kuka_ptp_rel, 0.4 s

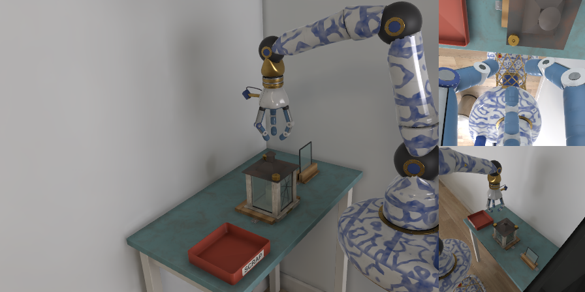R joints -5 7 2 102 0 71 122, 452 49 305, 0 0 -100, -41 -91 0, 34, tips 0 -26 146, 22 13 146, -22 12 147. Torso joints 537. Base. Camera -167 1001 773, 61 -69 -40, -77 -64 -7

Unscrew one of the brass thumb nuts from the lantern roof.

PTP_REL {A1 -2.33, A2 2.53, A3 -2.41, A4 5.60, A5 0.28, A6 -8.05, A7 30.00}
GRIP(35.6)
